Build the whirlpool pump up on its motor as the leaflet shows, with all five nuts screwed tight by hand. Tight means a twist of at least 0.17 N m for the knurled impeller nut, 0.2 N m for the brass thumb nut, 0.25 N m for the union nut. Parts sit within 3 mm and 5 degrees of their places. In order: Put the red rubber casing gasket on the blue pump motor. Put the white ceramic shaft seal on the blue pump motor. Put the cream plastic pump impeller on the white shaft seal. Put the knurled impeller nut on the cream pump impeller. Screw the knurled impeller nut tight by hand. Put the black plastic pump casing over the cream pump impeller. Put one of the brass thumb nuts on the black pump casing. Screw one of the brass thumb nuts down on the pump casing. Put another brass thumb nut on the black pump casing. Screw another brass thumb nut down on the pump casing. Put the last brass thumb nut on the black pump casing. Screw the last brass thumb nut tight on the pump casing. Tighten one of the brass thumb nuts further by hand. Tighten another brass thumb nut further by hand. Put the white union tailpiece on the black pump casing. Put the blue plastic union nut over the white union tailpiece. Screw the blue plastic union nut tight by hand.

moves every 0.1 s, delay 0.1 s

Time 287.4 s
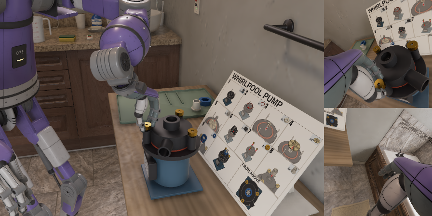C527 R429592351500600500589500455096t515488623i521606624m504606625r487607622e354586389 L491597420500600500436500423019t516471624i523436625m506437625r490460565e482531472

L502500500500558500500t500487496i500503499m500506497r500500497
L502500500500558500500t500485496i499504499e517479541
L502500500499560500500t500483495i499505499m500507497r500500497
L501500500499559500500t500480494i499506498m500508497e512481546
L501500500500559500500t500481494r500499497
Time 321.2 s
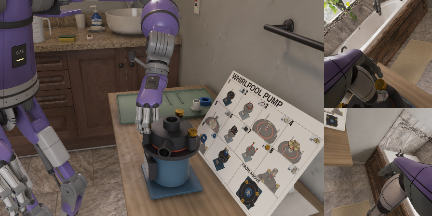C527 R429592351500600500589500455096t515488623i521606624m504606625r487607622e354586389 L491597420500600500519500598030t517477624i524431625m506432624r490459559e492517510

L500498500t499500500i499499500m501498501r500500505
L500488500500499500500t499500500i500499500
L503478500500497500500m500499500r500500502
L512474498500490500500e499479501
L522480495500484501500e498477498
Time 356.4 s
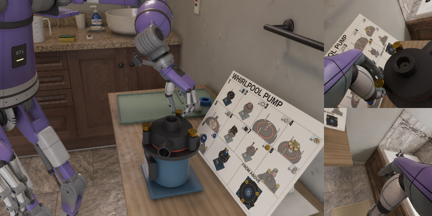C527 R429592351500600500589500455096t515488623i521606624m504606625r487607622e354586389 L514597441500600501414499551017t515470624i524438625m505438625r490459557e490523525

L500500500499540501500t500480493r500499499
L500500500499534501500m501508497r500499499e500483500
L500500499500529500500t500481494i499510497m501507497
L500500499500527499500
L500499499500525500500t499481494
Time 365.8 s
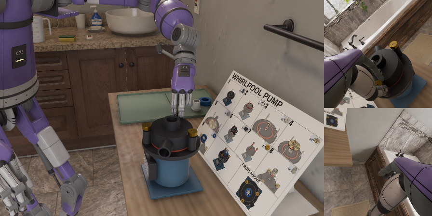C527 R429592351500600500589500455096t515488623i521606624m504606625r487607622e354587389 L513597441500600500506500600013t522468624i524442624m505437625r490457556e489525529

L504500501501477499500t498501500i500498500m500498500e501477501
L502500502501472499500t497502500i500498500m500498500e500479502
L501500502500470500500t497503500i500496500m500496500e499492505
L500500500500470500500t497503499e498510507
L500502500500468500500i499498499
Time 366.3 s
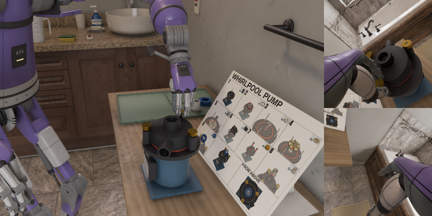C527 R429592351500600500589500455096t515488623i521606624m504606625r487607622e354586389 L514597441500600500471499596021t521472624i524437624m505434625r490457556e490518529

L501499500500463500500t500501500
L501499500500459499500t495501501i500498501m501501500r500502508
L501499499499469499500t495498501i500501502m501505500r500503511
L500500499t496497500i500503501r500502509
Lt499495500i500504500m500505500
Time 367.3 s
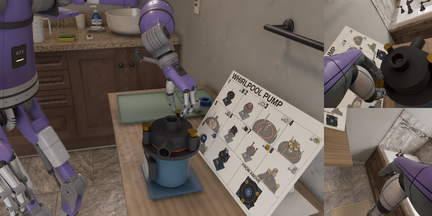C527 R429592351500600500589500455096t515488623i521606624m504606625r487607622e354587389 L514597441500600500427500568017t516470624i524438625m506438625r490460564e489525530

L500500499500524500500m500513494r500500497
L500500499500523500500t499472488r500500497
L499500499500523500500t496474489i497513495m501511495r500500497
L499500499500524500500t494476491i498513496m500509496r500499497
L498500499500524501500t491478492i498513496m500508497r500499497
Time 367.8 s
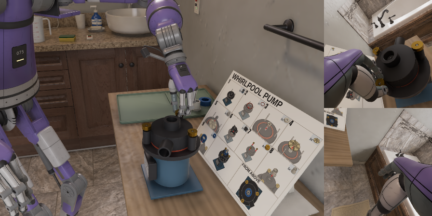C527 R429592351500600500589500455096t515488623i521606624m504606625r487607622e354587389 L515597441500600501459500591015t522468624i524437625m505440624r490460560e489522531

L498500499499524501500t489479492i499513496m500507497
L498500499500525500500t488481493i498512496m501507497r500499498
L501500500500524499500t488482493i499507497
L501500500500517500500t487483494i499506498r500498499
hold
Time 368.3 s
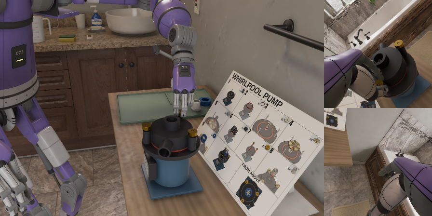C527 R429592351500600500589500455096t515488623i521606624m504606625r487607622e354587389 L514597441500600500499500600014t523468623i523440624m505439625r490458556e489525529

Lt487483494i499504499
Lt487484494i499502499m500510496
Lt490487495m500508496
Lt495494499i500501500m500504499
Lt500501500i501500500m499500500
Li500499500m500499500
Lt499502500i500499500m500498500
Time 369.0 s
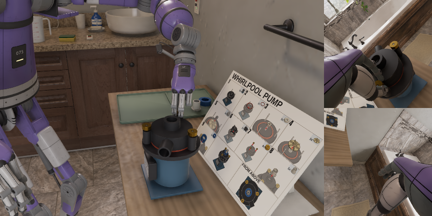C527 R429592351500600500589500455096t515488623i521606624m504606625r487607622e354587389 L513597441499600500506500600014t523468624i524441624m506437625r490457556e489526529

Lt497502500i500498500m500497500
Lt497504500i500496500m500496500
Lt493505500i500493500r500502505
Lt491505500i500493501m500498500r500501505
L500500500500500500500t494503500i500496501r500501505
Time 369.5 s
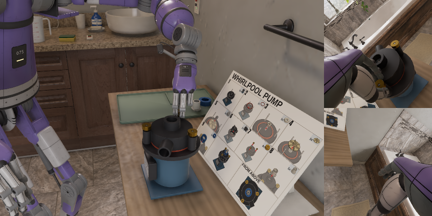C527 R429592351500600500589500455096t515488623i521606624m504606625r487607622e354587389 L514597441500600500506500600024t521473624i524436624m506433625r490457557e489526529

Lt498501500m500499500r500501505e500496500
L500500501500490500500t500499500r500501505e501486501
L501500501501478500500r500501504
L501501501501471500500
L500500500500470500500e499493505
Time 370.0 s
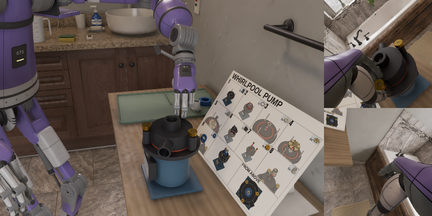C527 R429592351500600500589500455096t515488623i521606624m504606625r487607622e354587389 L514597441500600500491499600029t515475624i524432625m506431625r490459565e490521529

L499500500500468500500e497511508
L500500500500466500500e496526509
L502499500499465499500t500499500i500502500m500502500
L502500500499477499500t500496500i500504500m500505500
Li500505500
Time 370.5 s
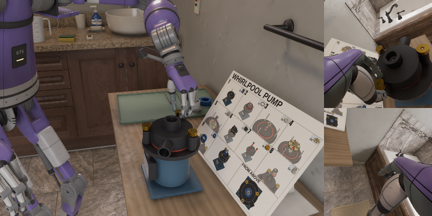C527 R429592351500600500589500455096t515488623i521606624m504606625r487607622e354586389 L514597441499600500439499580028t515475624i524432625m506432625r490460566e488526532

Lt500496500i500505500m500505500
Lt500501500i500502500m500502500
L500500500500506500500t501492498i499503499m500503499r500500499
L500501500500512500500t502479493i498509497m500508496r500500497
L500501500500516500500t503468487i498514494m500514493
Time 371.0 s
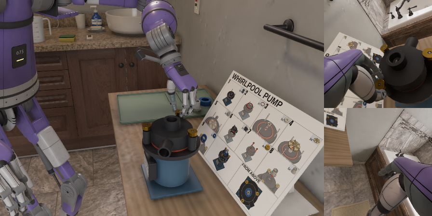C527 R429592351500600500589500455096t515488623i521606624m504606625r487607622e354586389 L514597441500600500435500576020t515473624i524437625m506437625r490460566e488527532

L500500500500517500500r500500497
L500500499500518500500t502469487i498515494m499513494r500500497
L499500499500518500500t500470488
L499500499500518500500t498471488m499511495r500500497
L499500499500517500500t496472489i497515495m500510496
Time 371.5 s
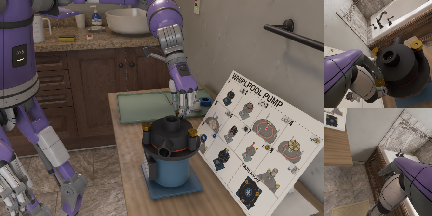C527 R429592351500600500589500455096t515488623i521606624m504606625r487607622e354586389 L515597441500600500460500592016t520470624i524437625m505440624r490460561e488524532

L499500499500512500500t494474489m501509496r500499497
Lt493475490i498514495m501508496
Lt492476491r500499498
Lt491476491m500508496r500499498
L499500500500502500500t490477492i499513496m500508497
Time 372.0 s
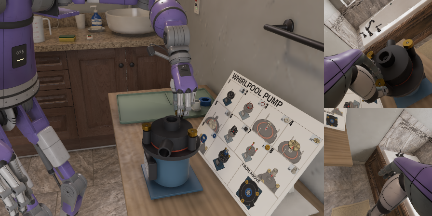C527 R429592351500600500589500455096t515488623i521606624m504606625r487607622e354586389 L515597441500600500475500597016t521470624i523437625m506440624r490458557e489524532

L500500500500509500500r499499499
L501500500500516500500t491477492i499511497
L501500500500520500500t491478492i499509497
L500500499500520500500t495479493m501507497
L499500499500515500500t497481493i498509497m501506497
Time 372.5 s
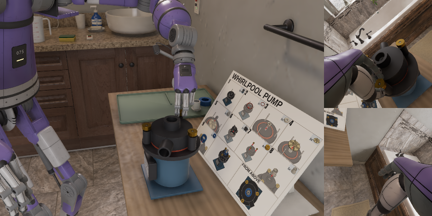C527 R429592351500600500589500455096t515488623i521606624m504606625r487607622e354586389 L515597441500600500497500600016t514470624i525437625m505440624r489457555e489526531

Lt496482494
Lt503485495m500504498
Lt504486496i498510497m500503499
Lt504488497i498508498
Lt501495499i499503499m500501499
L497500500500498500500t499500500i500499500m500500499
L497501500501487500500t499501500m500499500
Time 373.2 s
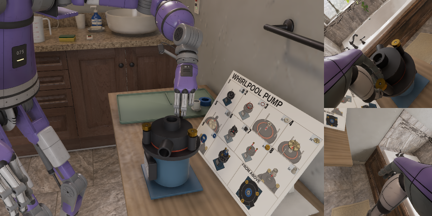C527 R429592351500600500589500455096t515488623i521606624m504606625r487607622e354586389 L515597441500600500506500600016t509469623i524437625m506440624r489457555e489528529

L498501501501475500500t500501500i500498500m500498500
L498500501500468501500t501502500i500497500m500498500
L498501501500465501500t501503500i500496500m500496500e497503508
L499501500500462500500t501503500e495521507
L500500500500459499500t504501500i499500500m500497501r500501502e494533503
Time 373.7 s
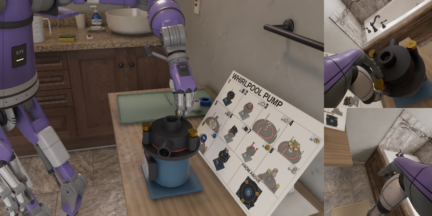C527 R429592351500600500589500455096t515488623i521606624m504606625r487607622e354586389 L514597441499600501460499592024t508473624i524433625m506435624r489457555e488525532

L502499500499468499500t507495501i500505500m500498501r501503511
L502499500499484499500t506495501
Li500505500e499505500
Lt502493498i499503499m500503499r500499501
L500500500500505500500t503480493i498508497m500509497r500499498
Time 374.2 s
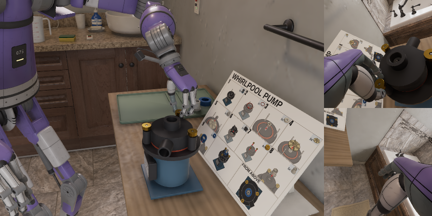C527 R429592351500600500589500455096t515488623i521606624m504606625r487607622e354586389 L514597441500600500431500572022t514472625i524436626m506433625r490460566e487535533

L500500500500514500500t504469487i498514495m500514494r500500497
L501499499500521500500t504470487i498515495r500500497
L501499499500523500500t503470487i498516494m499512495r500500497
L500499498499524500500t501471488m499511496r500500497
L500499498499524500500t499471488m500509496r500500497
